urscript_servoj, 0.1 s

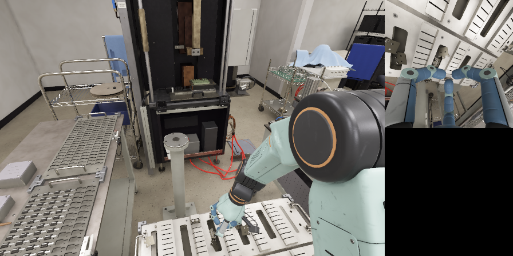R joints 6 23 120 32 38 -119, 390 32 906, -3 31 -95, 7 95 31, 13, tips 0 -15 133, 13 7 132, -12 7 132. Torso joints 279. Base. Camera 60 193 1550, 82 -16 -54, -19 -98 0
servoj([0.1111, 0.3983, 2.0978, 0.5504, 0.6566, -2.0807])
rq_move(231)
set_thumb([0.000, -0.015, 0.133])
set_index([0.013, 0.007, 0.132])
set_middle([-0.012, 0.007, 0.132])
set_torso([0.279])
set_base([0.000, 0.000, 0.0000])

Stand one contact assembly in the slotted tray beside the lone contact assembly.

servoj([0.1105, 0.4206, 2.1085, 0.5904, 0.6299, -2.1154])
rq_move(230)
set_index([0.013, 0.008, 0.133])
set_middle([-0.013, 0.008, 0.133])
